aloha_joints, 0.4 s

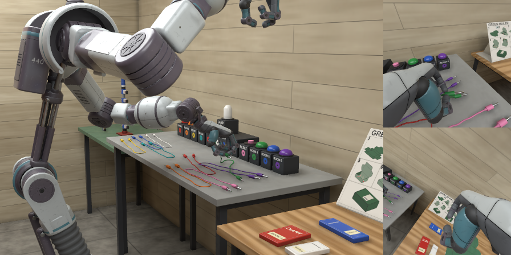R joints 8 82 50 120 88 -99 24, 453 -526 591, 0 0 -100, 100 0 0, 10, tips 24 37 133, 26 80 135, 9 54 93. L joints 50 36 -58 109 30 -57 69, 652 -19 88, -3 -46 -89, -100 4 1, 0, tips 24 -44 132, 27 -73 135, 8 -55 79. Torso joints 541. Base. Camera -356 -1677 553, 45 88 -17, 89 -46 -1
[0.867, 0.621, -1.005, 1.898, 0.527, -0.998, 1.207, 0.00, 0.024, -0.044, 0.132, 0.027, -0.073, 0.135, 0.008, -0.055, 0.079, 0.131, 1.428, 0.870, 2.089, 1.540, -1.725, 0.413, 0.08, 0.024, 0.037, 0.133, 0.026, 0.080, 0.135, 0.009, 0.054, 0.093, 0.541, 0.000, 0.000, 0.000]

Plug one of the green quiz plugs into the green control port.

[0.827, 0.674, -0.926, 1.927, 0.470, -1.132, 1.404, 0.00, 0.025, -0.046, 0.132, 0.027, -0.070, 0.133, 0.008, -0.055, 0.079, 0.129, 1.427, 0.867, 2.088, 1.538, -1.724, 0.413, 0.08, 0.024, 0.037, 0.133, 0.026, 0.080, 0.135, 0.009, 0.054, 0.093, 0.541, 0.000, 0.000, 0.000]
